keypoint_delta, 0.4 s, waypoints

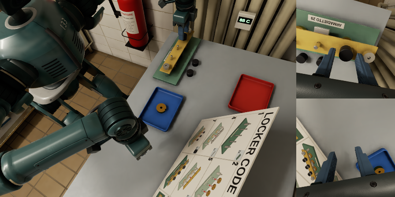R -106 528 152, 0 100 0, -63 0 78, 38. L 71 557 630, -1 100 0, 48 1 88, 40. Base. Camera 655, -12 86 50, 99 14 0

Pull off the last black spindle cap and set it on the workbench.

L500513500499500501499500501 B500500500
